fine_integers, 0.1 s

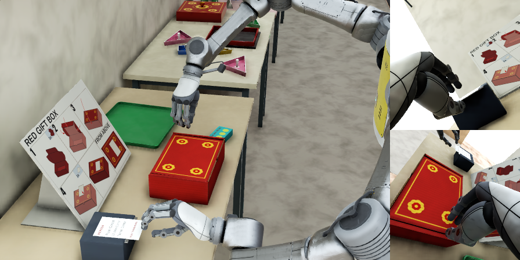R 698 -50 133, 0 0 -100, 25 97 0, 14, tips 16 36 134, 25 65 136, 7 66 136, -11 66 131. L 672 442 90, 86 6 -50, -50 -4 -87, 25, tips 15 -30 134, 25 -71 136, 6 -72 136, -11 -72 131. Base. Camera 342 1422 895, 20 -86 -46, -98 -22 0
69832,-4976,13350,4012,31129,13,1379,1606,3558,13444,2463,6530,13571,663,6583,13553,-1107,6600,13137,67166,44196,9013,-16324,15118,-8753,2469,1520,-3027,13434,2520,-7075,13574,626,-7157,13561,-1146,-7168,13113,0,0,0

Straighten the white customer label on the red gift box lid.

69827,-4969,13342,4009,31135,10,1376,1609,3517,13424,2462,6564,13585,661,6619,13550,-1109,6593,13140,69093,44392,8087,-16339,15116,-8735,2411,1495,-3015,13460,2522,-7068,13575,624,-7149,13564,-1150,-7204,13117,-1,2,0
